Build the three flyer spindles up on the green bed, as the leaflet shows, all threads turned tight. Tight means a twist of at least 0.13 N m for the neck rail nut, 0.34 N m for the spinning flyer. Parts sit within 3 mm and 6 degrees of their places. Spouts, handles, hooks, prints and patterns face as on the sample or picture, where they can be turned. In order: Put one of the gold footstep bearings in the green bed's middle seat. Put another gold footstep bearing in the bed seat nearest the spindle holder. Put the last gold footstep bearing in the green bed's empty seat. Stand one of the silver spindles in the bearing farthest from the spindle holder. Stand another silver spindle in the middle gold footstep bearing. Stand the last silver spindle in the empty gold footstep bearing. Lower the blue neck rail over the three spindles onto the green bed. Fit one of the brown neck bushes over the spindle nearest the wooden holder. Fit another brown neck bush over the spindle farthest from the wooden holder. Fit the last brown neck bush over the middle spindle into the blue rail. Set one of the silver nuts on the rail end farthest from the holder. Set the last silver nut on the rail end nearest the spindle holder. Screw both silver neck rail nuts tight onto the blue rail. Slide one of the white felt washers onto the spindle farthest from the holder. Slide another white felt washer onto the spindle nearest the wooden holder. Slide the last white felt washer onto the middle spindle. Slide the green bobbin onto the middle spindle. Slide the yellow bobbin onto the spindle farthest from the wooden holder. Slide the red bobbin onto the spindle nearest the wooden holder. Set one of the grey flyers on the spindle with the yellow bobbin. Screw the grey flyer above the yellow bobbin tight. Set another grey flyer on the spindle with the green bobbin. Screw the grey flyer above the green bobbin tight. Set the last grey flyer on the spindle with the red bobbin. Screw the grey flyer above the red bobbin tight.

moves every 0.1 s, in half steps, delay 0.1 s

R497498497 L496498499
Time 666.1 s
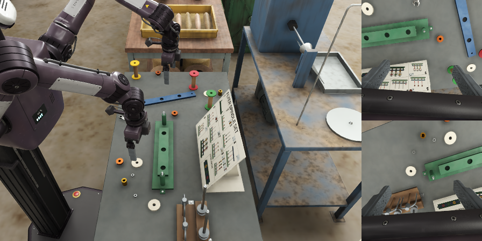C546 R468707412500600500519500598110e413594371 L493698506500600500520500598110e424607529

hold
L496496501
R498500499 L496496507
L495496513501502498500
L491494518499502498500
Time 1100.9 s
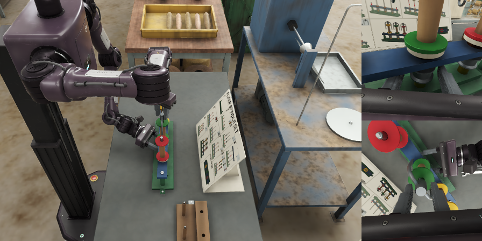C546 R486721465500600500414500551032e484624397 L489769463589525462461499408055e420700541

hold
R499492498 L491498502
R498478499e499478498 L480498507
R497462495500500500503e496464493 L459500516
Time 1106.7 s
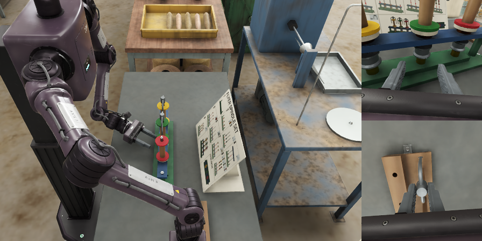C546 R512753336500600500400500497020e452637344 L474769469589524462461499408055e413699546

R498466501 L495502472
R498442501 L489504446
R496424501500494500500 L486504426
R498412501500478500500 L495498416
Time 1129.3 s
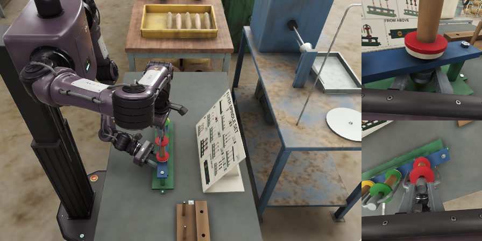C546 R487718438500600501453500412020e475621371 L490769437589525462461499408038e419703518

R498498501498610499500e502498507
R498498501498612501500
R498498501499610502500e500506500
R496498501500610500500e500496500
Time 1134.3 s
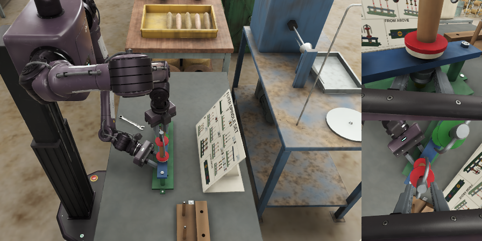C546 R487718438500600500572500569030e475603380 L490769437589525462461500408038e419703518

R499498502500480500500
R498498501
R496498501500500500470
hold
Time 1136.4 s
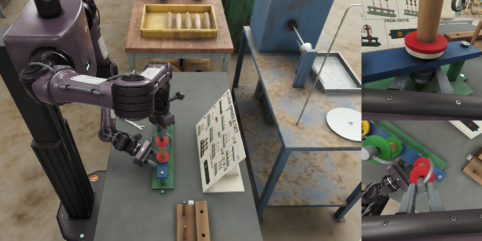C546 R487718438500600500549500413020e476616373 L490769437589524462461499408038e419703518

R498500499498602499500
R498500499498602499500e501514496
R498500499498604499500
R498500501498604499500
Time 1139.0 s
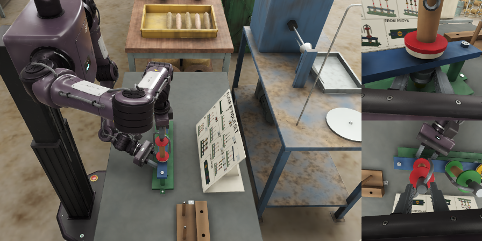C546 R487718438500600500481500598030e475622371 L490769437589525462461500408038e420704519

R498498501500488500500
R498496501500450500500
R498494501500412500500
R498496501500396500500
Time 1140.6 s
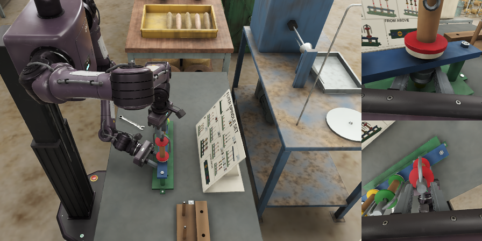C546 R487718438500600500474500403030e475607377 L490769437589525462461500408038e419703518

R498498501500392500500
R498498501500394500500
R498498501501394498500e499496504
R498498501501392498500
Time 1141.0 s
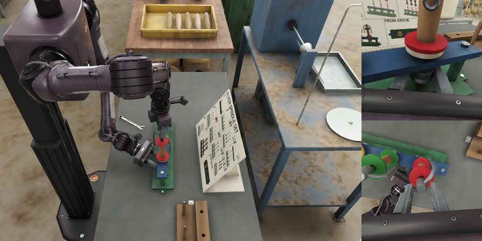C546 R487718438500600500552500415030e475603380 L490769437589525462461499408038e419703518

R498500501500392500500e501500498
R498498501500392500500e501506502
R498498501500394500500
R498498501500394500500e501502498
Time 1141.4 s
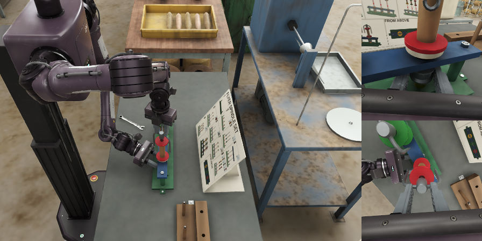C546 R487718438500600500595500470030e475603380 L490769437589525462461500408038e419703518

R498500501500394500500
R498500501500394500500e502506501
R498500501500398500500
R498512501500424500500
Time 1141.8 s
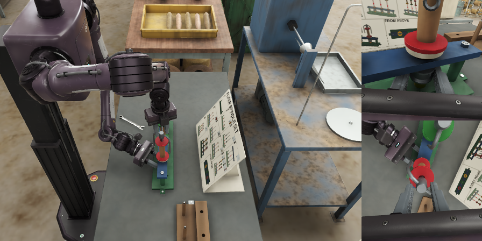C546 R487718438500600500587500548030e475603380 L490769437589525462461500408038e419703518

R498520501500454500500
R498514501500478500500
R498504501
hold
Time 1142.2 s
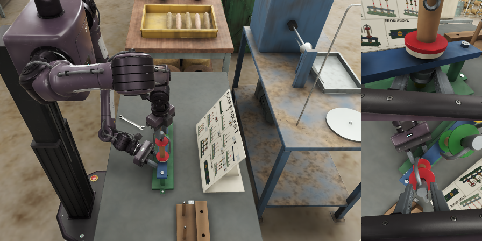C546 R487721438500600500561500579030e476604382 L490769437589525462461500408038e419703518

R498498501500500500470
hold
hold
hold
hold
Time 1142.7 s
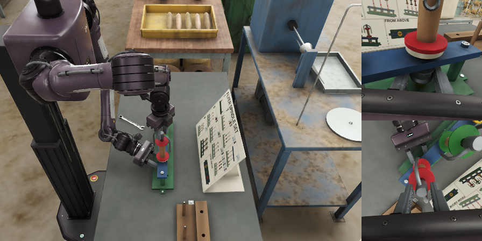C546 R487721438500600500561500579020e476604382 L490769437589525462461499408038e419703518

hold
R498500501500510500500
R498500501500548500500
R498500501500584500500
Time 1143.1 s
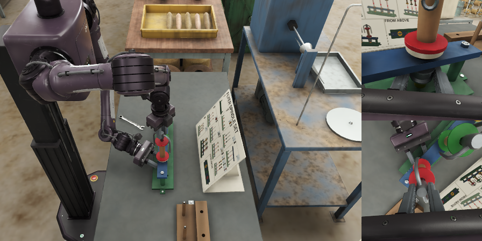C546 R487721438500600500573500568020e476605381 L490769437589525462461499408038e419703518

R498500501500598500500
R498500501500600500500
R498500501498600499500
R498500501498602499500
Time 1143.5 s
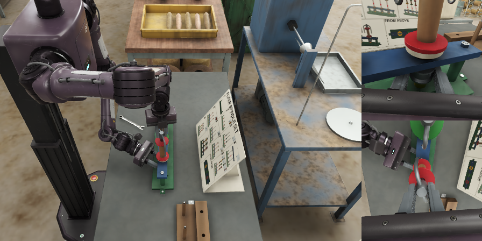C546 R487721438500600500600500500020e476611377 L490769437589525462461499408038e419703518

R498500501498602499500e503522490
R498500501498600499500
R498500501498602499500
R498500501498602499500e502520492
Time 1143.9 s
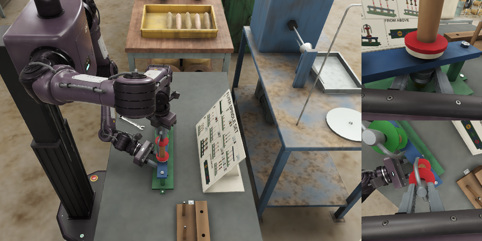C546 R487721438500600500572500430020e476616375 L490769437589525462461499408038e419703518

R498500499500600500500
R498500499500602500500
R498500501498602499500e502516501
R498500501498600499500
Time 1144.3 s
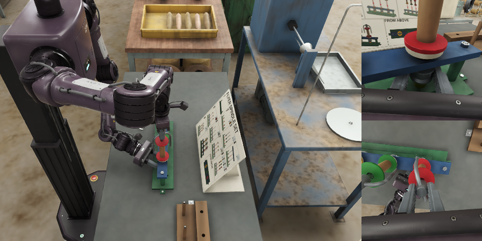C546 R487721438500600501503501400020e476620373 L490769437589525462461499408038e420703518

R498500501498600501500
R498500501498598501500
R498500501498584499500
R496500499500568500500e499510502
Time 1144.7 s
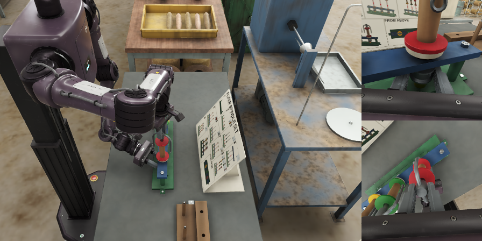C546 R487721438500600500437500422020e476624371 L490769437589525462461499408038e420704519

R498500499500562500500
R498500501498562501500
R498500501498562501500e503506505
R498500501500562500500e502484507
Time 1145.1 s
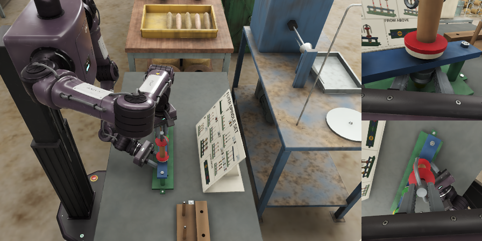C546 R487721438500600500409500459020e476626371 L490769437589525462461499408038e420704519

R496500501500562500500
R498500501499562502500
R498500501499562502500
R498500501499560502500
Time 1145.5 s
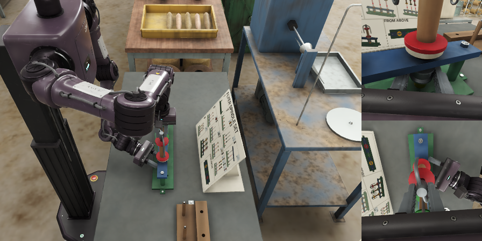C546 R487721438500600500400500504020e476625371 L490769437589525461460500408038e420703519

R496500501500544500500
R498498501500480500500 L498498501500500500500
R498498501500466500500
hold
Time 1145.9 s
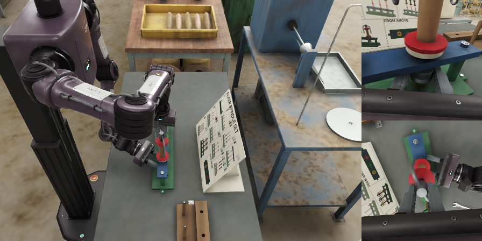C546 R487721438500600501400500507020e476626370 L490769437589525462461500408038e420703519

hold
hold
R498498501500514500500
R498498501500532500500e502490509
R498498501500542500500e502478507
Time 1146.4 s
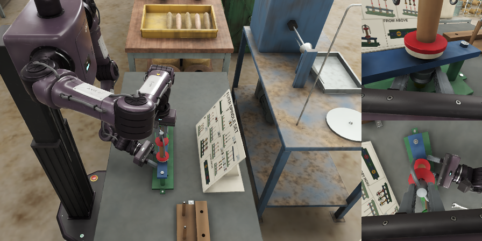C546 R487721438500600501402500518020e476625370 L490769437588525460459500409038e420703520

R498498501500540500500
R498498501498526499500
hold
R498498501500504500500
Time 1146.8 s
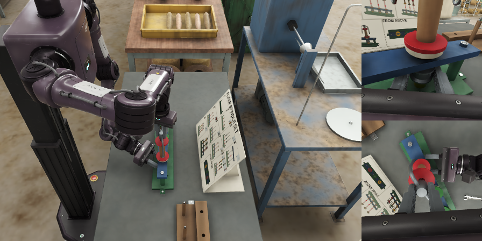C546 R487721438500600500406500535020e476624371 L490769437588525460459499409038e420703519

hold
R498498501500506500500
R498498501500516500500
R498498501500526500500
R498498501500522500500
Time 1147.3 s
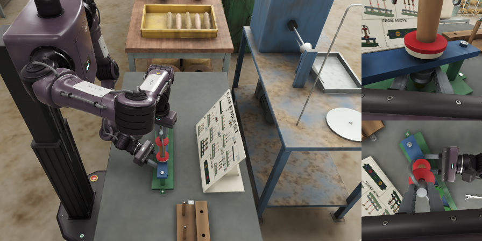C546 R487721438500600500408500539020e476625371 L490769437588525459457499410038e421703521

hold
hold
L499498502500490500518
hold
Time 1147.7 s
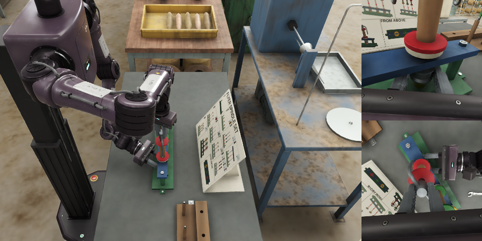C546 R487721438500600500410500543020e476625371 L490769437587525458456499410038e421703521

hold
hold
R498498501
hold
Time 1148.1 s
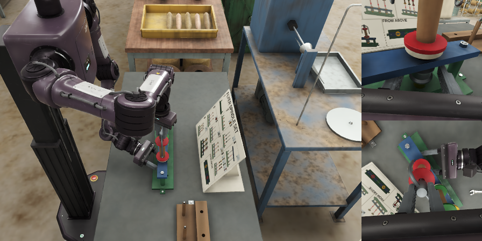C546 R487721438500600500412500547020e476625371 L490769437589525461459499409056e420703519

hold
R498498501500496500500
R497498503498496499500
R495498503498502499500
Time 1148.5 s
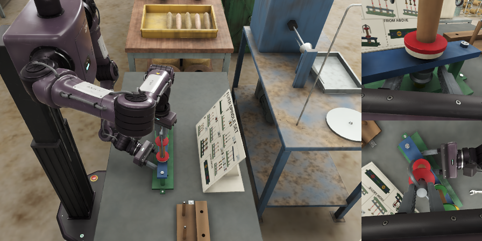C546 R487721438500600500411500546020e476625371 L490769437589525461460499408056e420703518

R498498501500510500500
R498498499500510500500
R498498501500508500500
hold
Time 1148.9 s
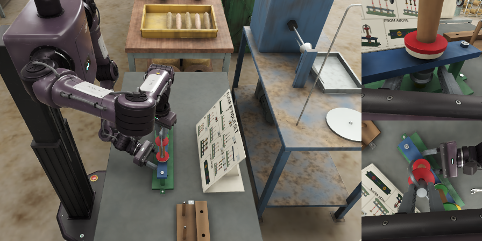C546 R487721438500600500414500550020e476625371 L490769437589525462460499408056e420703518

hold
R498498501500500500512
hold
hold
hold
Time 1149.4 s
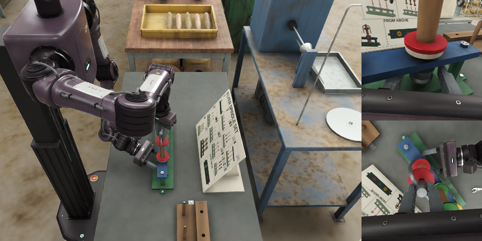C546 R487721438500600500414500551030e476625371 L490769437589525462460499408056e420703518

L497500503
R498490501e501484504 L486500507
R498476501500500500540e499468504 L472498513
R498456501500500500540e495450503 L449498522
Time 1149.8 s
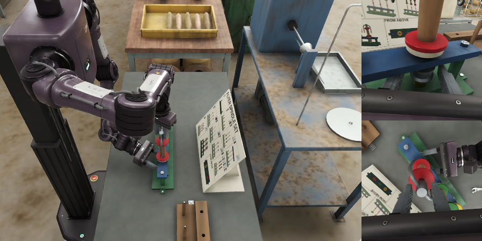C546 R487720438500600500414500552032e476624371 L489769437589525462460499408056e419703519

R498440501500500500540e491440504 L430498529500500500534
R497432503498500499529e489436503 L421494533
R495434503e487444503 L419488533
R498450501500500500500e487458501 L423476527
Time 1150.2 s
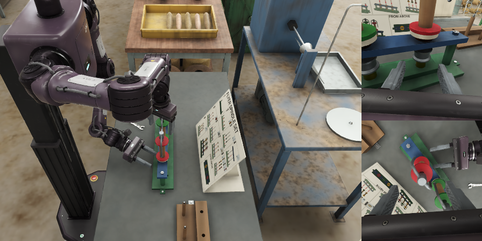C546 R487707438500600499414501552090e473609372 L473768444589525461460499408069e412704528

R500470500e490470499 L428466523
R500486500 L446468515
L467478508
L484490504
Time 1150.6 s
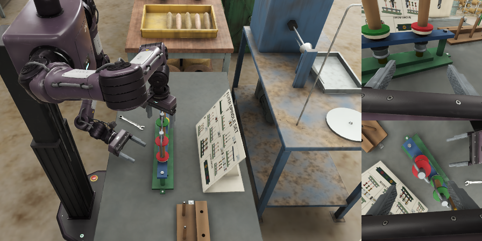C546 R487701438500600500414500551090e472605372 L459762448589525461460499408090e407703534

hold
hold
L498498499
hold
